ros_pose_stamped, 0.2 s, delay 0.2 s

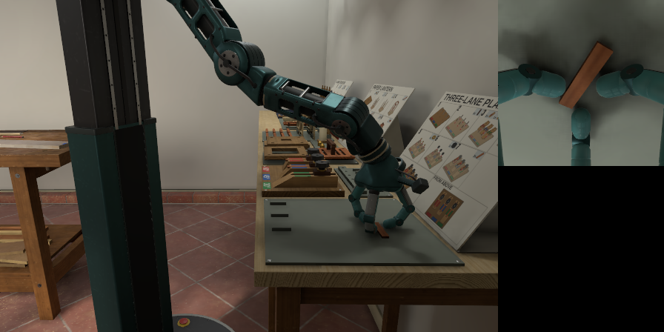R 593 -14 0, 0 0 -100, -92 -38 0, 31, tips 0 -24 136, 21 12 136, -21 12 137. Base. Camera 633 -725 321, -40 88 -26, 91 42 -1
pose: {position: {x: 0.5934, y: -0.0137, z: 0.0000}, orientation: {x: 0.832, y: -0.555, z: 0.000, w: 0.001}}
gripper: {position: 0.0312}
thumb: {thumb_x: 0.0000, thumb_y: -0.0239, thumb_z: 0.1364}
index: {index_x: 0.0205, index_y: 0.0119, index_z: 0.1362}
middle: {middle_x: -0.0208, middle_y: 0.0120, middle_z: 0.1368}
base: {forward: 0.0000, left: 0.0000, turn_left: 0.000}

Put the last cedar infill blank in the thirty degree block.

pose: {position: {x: 0.5935, y: -0.0137, z: -0.0040}, orientation: {x: 0.832, y: -0.555, z: 0.001, w: 0.000}}
gripper: {position: 0.0298}
thumb: {thumb_x: 0.0000, thumb_y: -0.0213, thumb_z: 0.1363}
index: {index_x: 0.0186, index_y: 0.0108, index_z: 0.1361}
middle: {middle_x: -0.0186, middle_y: 0.0111, middle_z: 0.1364}
